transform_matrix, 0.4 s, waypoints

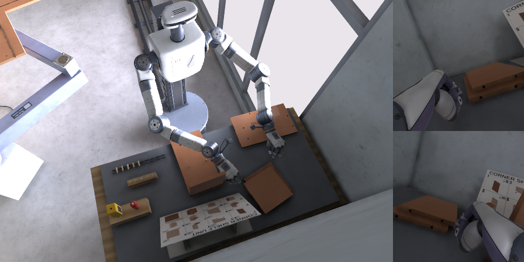R 836 -31 61, 52 37 -77, 84 -4 54, 0, tips 21 44 80, 17 47 124, 7 44 74, -10 41 66, -23 39 60. L 816 188 61, 58 -27 -77, -82 -19 -54, 0, tips 21 -44 80, 18 -48 125, 6 -44 74, -10 -40 66, -22 -39 60. Base. Camera 1058 -401 1412, -38 20 -90, 45 89 0
right matrix: -0.170 0.838 0.519 0.836 0.927 -0.042 0.372 -0.031 0.334 0.544 -0.770 0.061; gripper: 0.000; thumb: 0.021 0.044 0.080; index: 0.017 0.047 0.124; middle: 0.007 0.044 0.074; ring: -0.010 0.041 0.066; little: -0.023 0.039 0.060
left matrix: -0.005 -0.818 0.576 0.816 -0.943 -0.187 -0.274 0.188 0.332 -0.545 -0.770 0.061; gripper: 0.000; thumb: 0.021 -0.044 0.080; index: 0.018 -0.048 0.125; middle: 0.006 -0.044 0.074; ring: -0.010 -0.040 0.066; little: -0.022 -0.039 0.060
base: 0.000 0.000 0.000

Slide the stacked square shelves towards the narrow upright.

right matrix: -0.170 0.838 0.518 0.849 0.927 -0.042 0.372 -0.020 0.333 0.543 -0.770 0.034; thumb: 0.021 0.044 0.081; index: 0.017 0.047 0.125; ring: -0.010 0.040 0.067; little: -0.022 0.038 0.061
left matrix: -0.005 -0.819 0.574 0.830 -0.943 -0.187 -0.275 0.181 0.333 -0.543 -0.771 0.034; thumb: 0.021 -0.045 0.080; index: 0.017 -0.048 0.124; ring: -0.010 -0.041 0.067
